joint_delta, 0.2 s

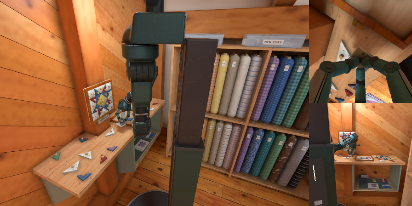R joints 75 10 109 47 -95 143, 288 -308 76, 22 19 -96, -94 31 -16, 8, tips 0 -12 151, 10 6 151, -12 7 152. Torso joints 682. Base. Camera -25 555 635, 8 -90 -42, -100 -10 1

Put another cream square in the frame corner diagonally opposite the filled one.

R538580385521492449492t500512493i488491492m517488488 B500500500
